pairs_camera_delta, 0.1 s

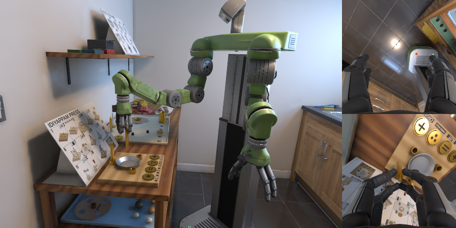R -234 84 1047, -4 96 27, 51 25 -82, 9, tips 19 -11 146, 18 14 146, -18 5 145, -18 -5 145. L 282 250 745, -3 96 26, -58 -23 78, 126, tips 18 74 147, 18 -74 147, -18 -74 147, -18 74 147. Base. Camera 1378, 4 -96 -26

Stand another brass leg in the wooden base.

R: position x=+20 y=+18 z=-52 rotation rx=-0.4 ry=-0.8 rz=-0.1 grip=-9 thumb thumb_x=+0 thumb_y=+16 thumb_z=-8 index index_x=+0 index_y=-23 index_z=-11 middle middle_x=+0 middle_y=-22 middle_z=-12 ring ring_x=+0 ring_y=+22 ring_z=-13 | L: position x=+0 y=+0 z=+0 rotation rx=+0.0 ry=+0.0 rz=+0.1
